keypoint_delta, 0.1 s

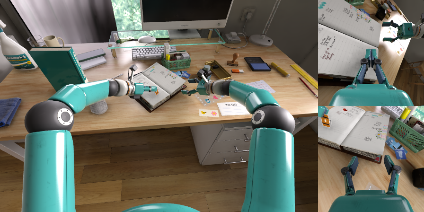R 153 560 619, -69 47 55, 51 -24 83, 70. L -27 527 564, 76 46 46, 65 -46 -60, 0. Camera 603, 0 76 65, 100 0 0

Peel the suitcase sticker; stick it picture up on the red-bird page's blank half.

L500499499503497497497502502
